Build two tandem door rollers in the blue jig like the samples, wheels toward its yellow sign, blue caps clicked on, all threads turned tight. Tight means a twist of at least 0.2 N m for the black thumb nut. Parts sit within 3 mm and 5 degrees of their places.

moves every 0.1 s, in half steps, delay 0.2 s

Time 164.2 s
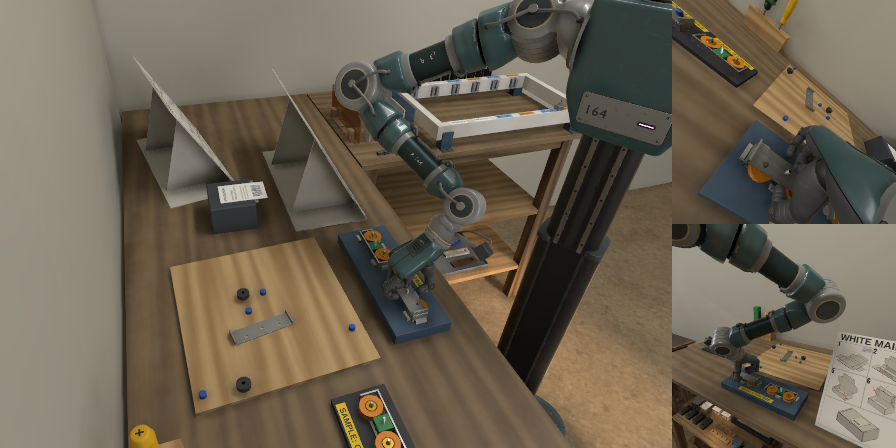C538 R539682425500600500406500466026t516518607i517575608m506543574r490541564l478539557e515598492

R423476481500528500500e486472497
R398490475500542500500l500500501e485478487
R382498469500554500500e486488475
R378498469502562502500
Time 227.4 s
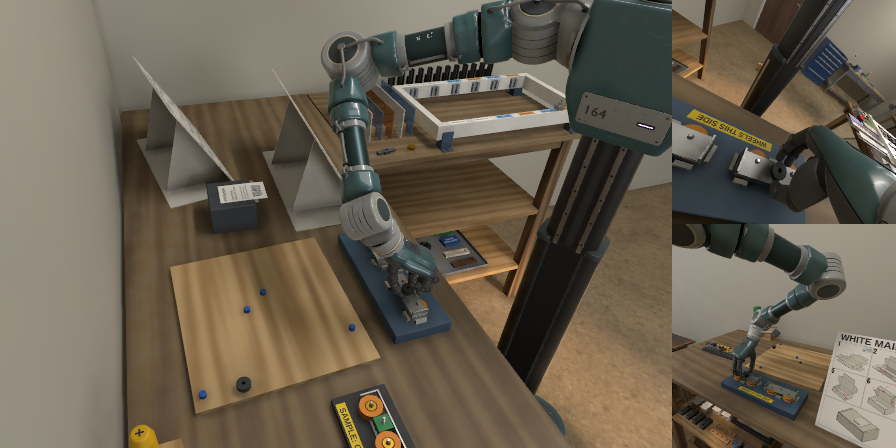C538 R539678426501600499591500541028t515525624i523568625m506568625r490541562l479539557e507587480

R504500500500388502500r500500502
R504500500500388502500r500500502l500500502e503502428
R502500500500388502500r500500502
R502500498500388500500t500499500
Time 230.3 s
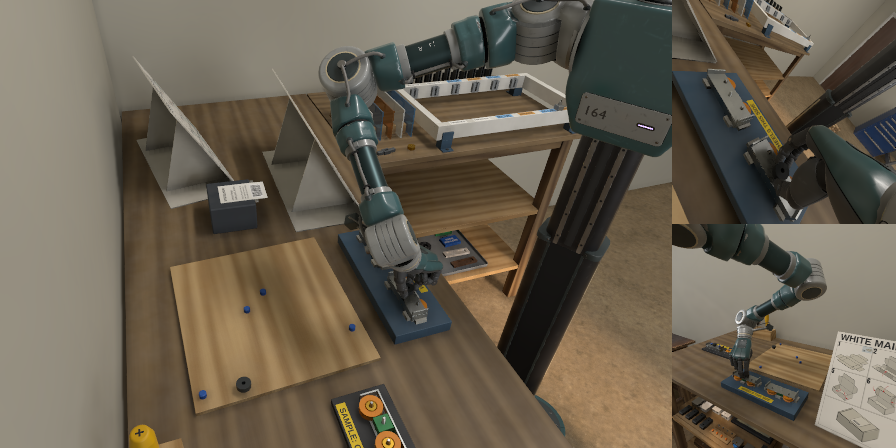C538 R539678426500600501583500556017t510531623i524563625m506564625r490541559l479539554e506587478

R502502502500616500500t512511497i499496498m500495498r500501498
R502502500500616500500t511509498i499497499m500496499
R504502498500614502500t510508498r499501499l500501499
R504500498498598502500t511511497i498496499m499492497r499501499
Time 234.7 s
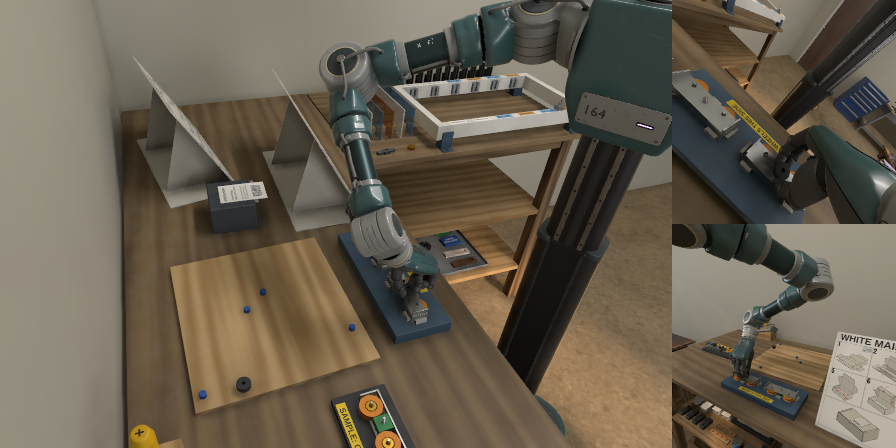C538 R538678426500600501587500550016t510532623i524563624m507564625r490540561l479540555e507588477

R504502500498540502500t511532486i497486495m498482492l500500498
R504502500500570502500t511529488i497487496m498483493r500501497l500500498e503486551
R506502499500584500500t512527489i497489496m500485493l500501498
R504502496500578500500t515526490i497491497r500501498
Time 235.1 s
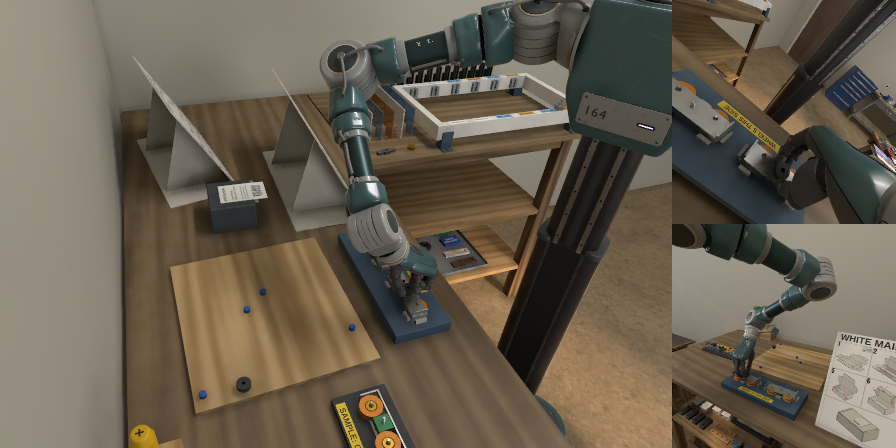C538 R538678427500600501598500520015t507533622i524562624m507564625r490540558l479540553e507586483

R502502498500548500500t516523492i498491497m498486494r500501498
R502500502500520500500t516521493m499490496l500501499
Rt517520493m499491496r500501499
Rt518519494m499492497r499502499
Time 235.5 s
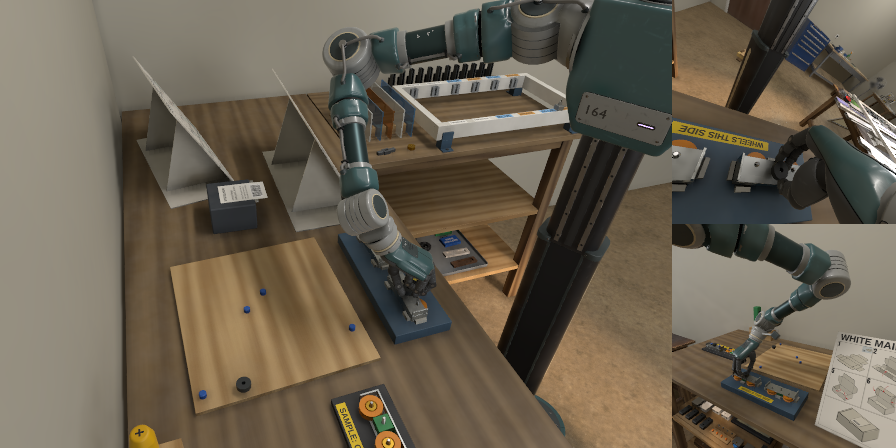C538 R539679426500600500600500492013t507534622i525563625m506561624r490541556l478541551e508585490

Rt512512497i498493498m500494498r500501500
R504498502500504500500t503503500i499498500m500499500r500499500
Rt500499500i500501500m501501500
R504496502500502500500t500499500i500502500m500501500r500499500
R502494500500498502500t501498500i500502500m500502500
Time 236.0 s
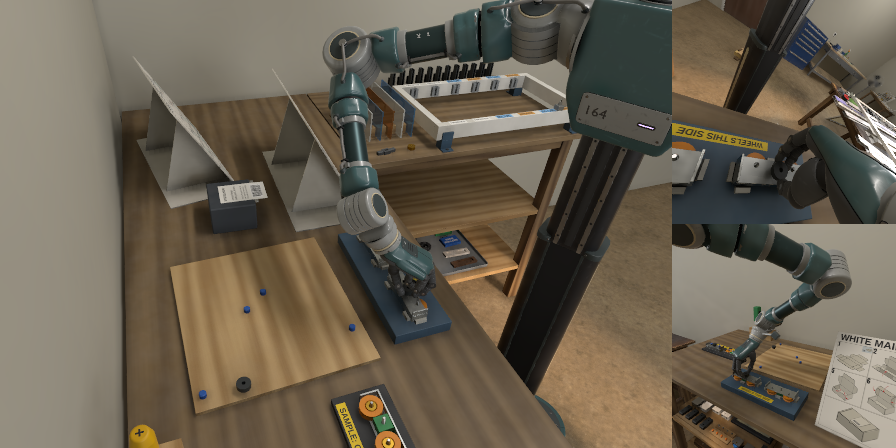C538 R539678426500600500600500491015t506533623i525564625m506562625r490541556l478542551e508584491

R502494500t502498500i500503500m500503500
R504490500t504492500i500506500m500507500r500499502l500499502
R504482500t507491501i499505500r500499504l500499503
R502472498t508492501i499503500r500499507l501498506
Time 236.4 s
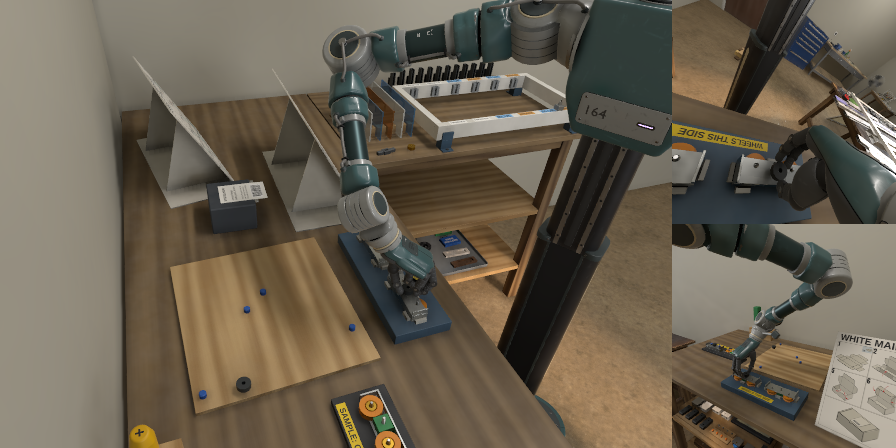C538 R539677426500600500600500492022t507529623i525568625m506566625r490541556l478541551e508584491

R502468498t505497501i499500500
R502470500t502500501l500500503
R504482500r500500502l500500503
Rr500500502l500500502
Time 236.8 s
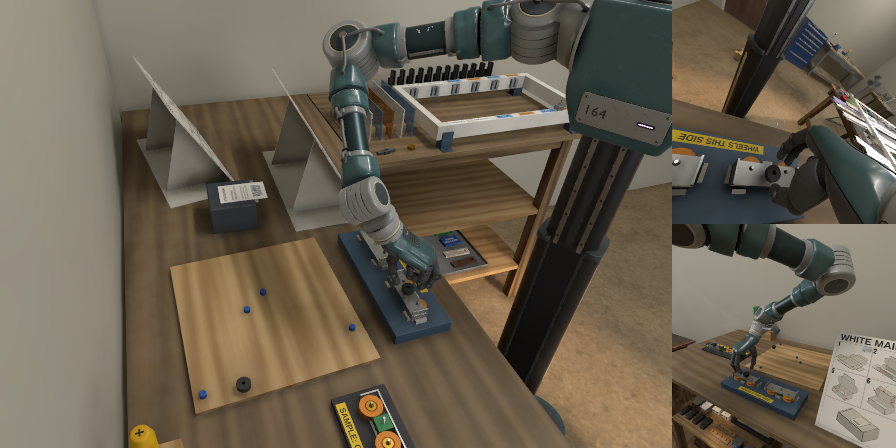C538 R539672426500600500600500491033t514522624i524570625m506570625r490540563l479540557e508581493

Rr500500502
Rm500501501r500500502l500500501
R500498498500502500500
R491494491500506500500
R476494482500512500500
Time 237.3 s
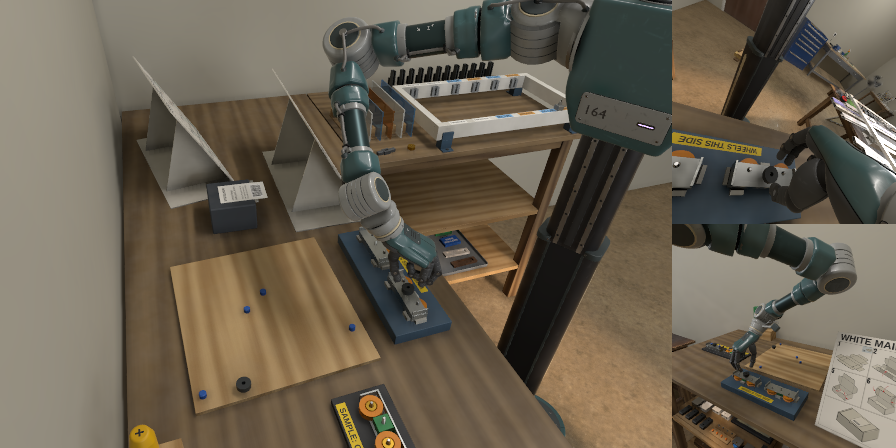C538 R539671426500600500600500491032t515523624i524570625m506571625r490540566l478540559e508581493

R457496470500524500500
R442498459500534500500
R426498447500544500500e495500486
R413500440500550500500e494502477
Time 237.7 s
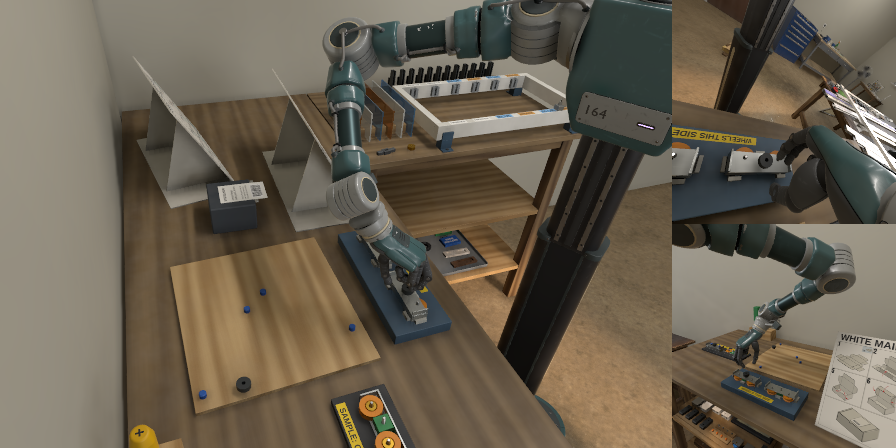C538 R530670420500600500597500476033t515523624i524570625m506571626r490540566l478540559e508581492

R402500433500552502500e495506471
R398498429500552502500e495512465
R398498429500552502500e494512457
R398498429500554502500
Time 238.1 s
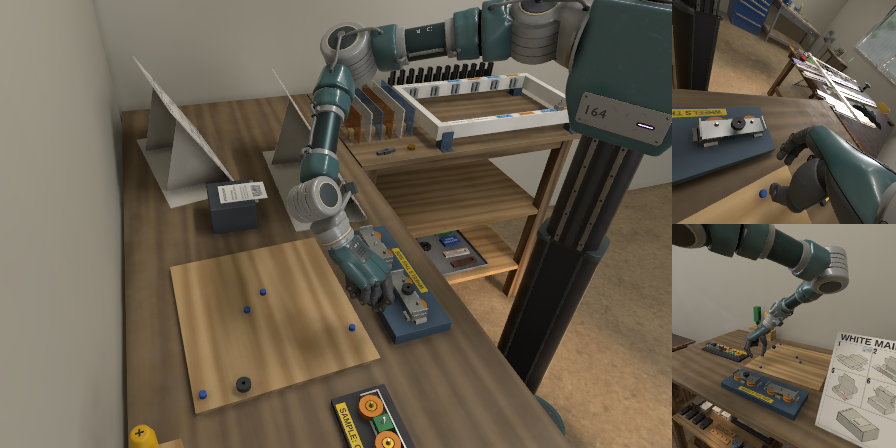C538 R508670405500600500580500439033t515523624i524570625m506571626r490540566l478540559e506582486

R398498429500554502500
R398500429500552502500
R398500429500552502500e500516430
R400502429500552502500e503514420
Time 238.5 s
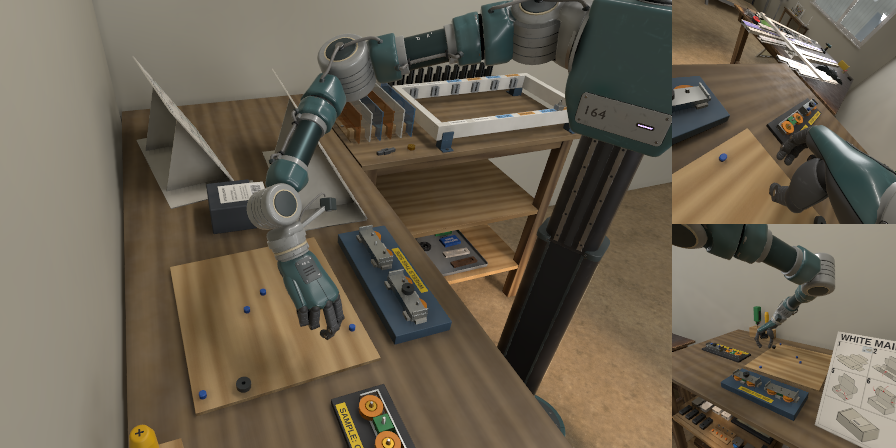C538 R489670392501600501556500417033t515523624i524570625m506571626r490540566l478540559e506586475

R407506435500552502500e509514422
R421514445500552502500
R440524458500546504500
R461532470500538504500
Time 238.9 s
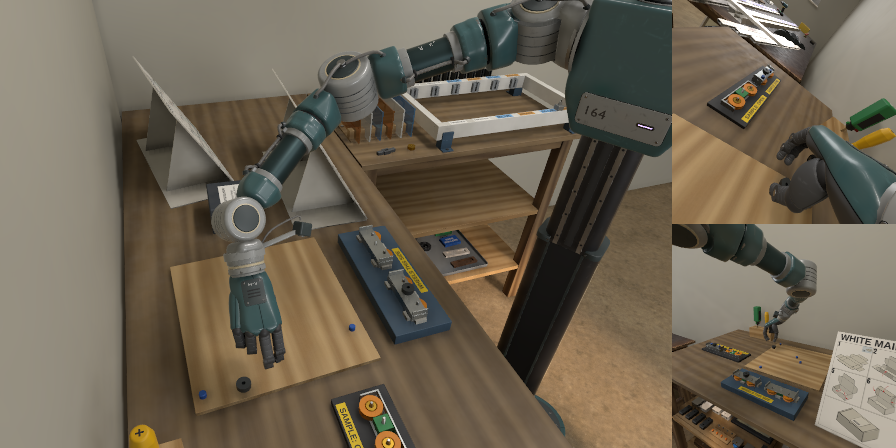C538 R467672378501600500517500402033t515523624i524570625m506571626r490540566l478540559e507589460

R481532484500526502500
R495524493500514502500
R502512500500506502500
R504502502
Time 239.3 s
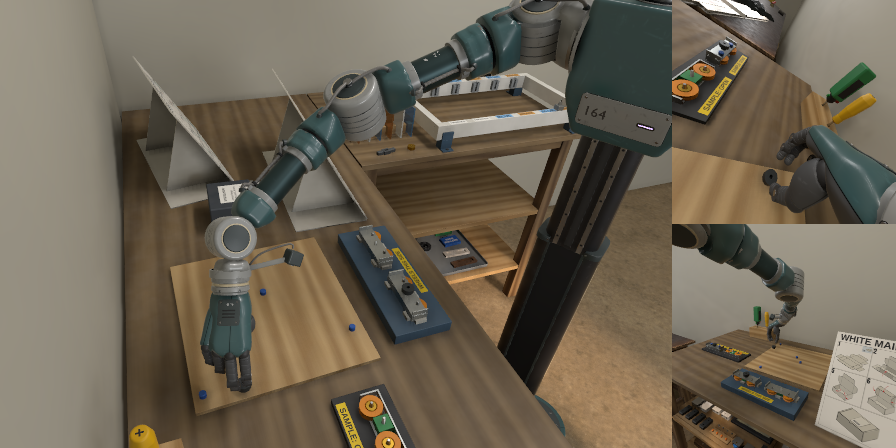C538 R463678375501600500502500400033t515523624i524570625m506571626r490540566l478540559e510593453

hold
hold
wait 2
R506496501
hold
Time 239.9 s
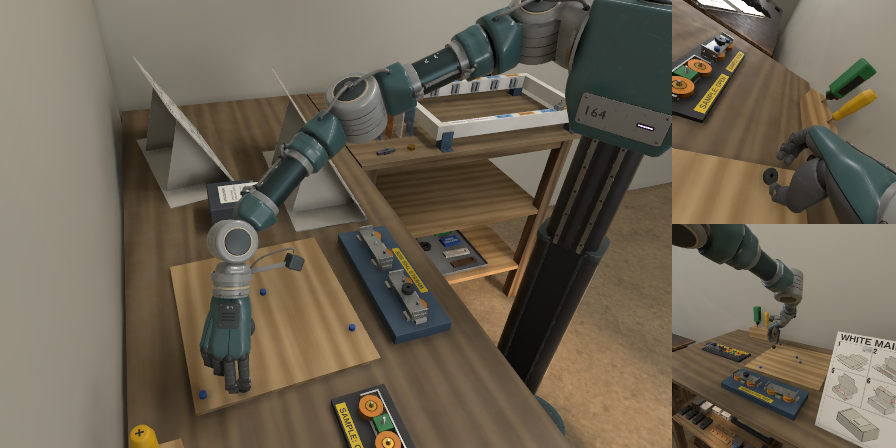C538 R463678375500600500501500400033t515523624i524570625m506571626r490540566l478540559e510593453

R506496501
hold
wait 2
Re501496490
Re497488488
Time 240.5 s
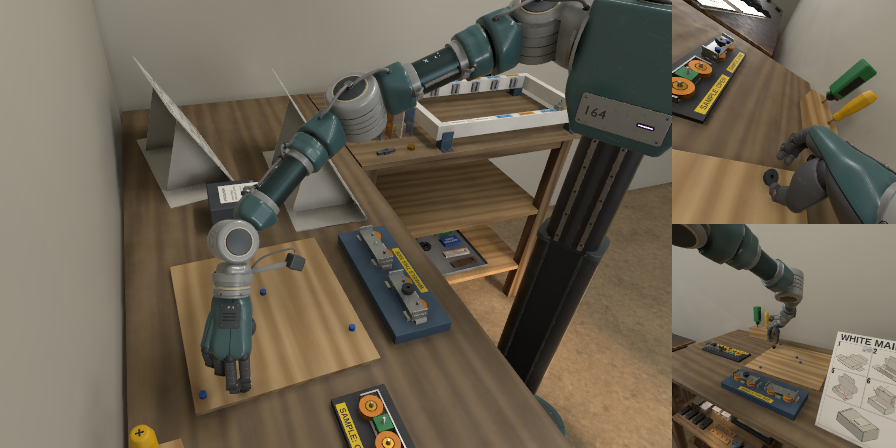C538 R463678375500600500501500400033t515523624i524570625m506571626r490540566l478540559e510593453

hold
Re497486486
hold
R504496500e499488484
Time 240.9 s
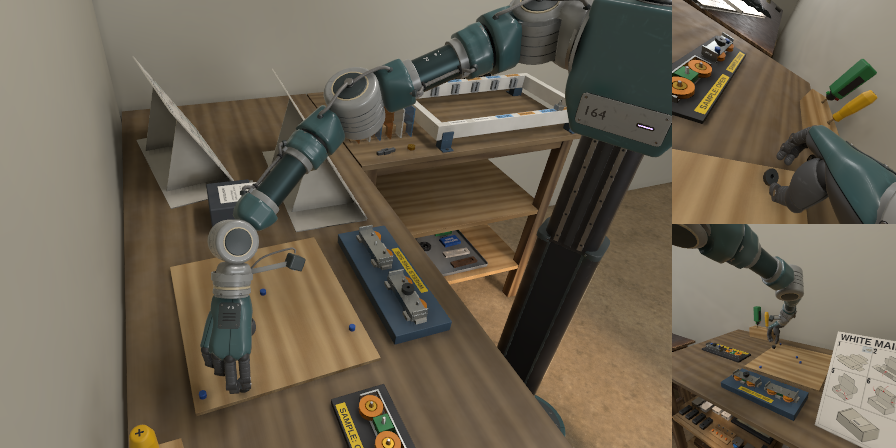C538 R463678375500600500501500400033t515523624i524570625m506571626r490540566l478540559e509590452

Re501494486
hold
hold
hold
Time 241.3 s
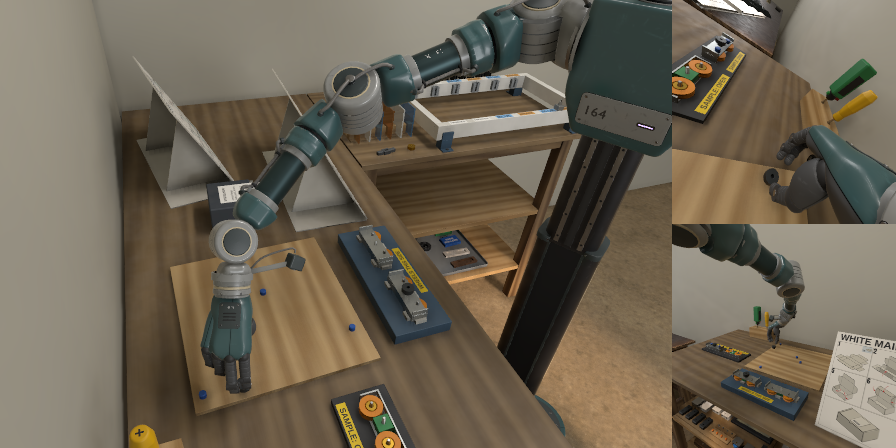C538 R463678375500600500501500400033t515523624i524570625m506571626r490540566l478540559e508588450

R502502502
R498508504
R500514502
R502520502e518532482
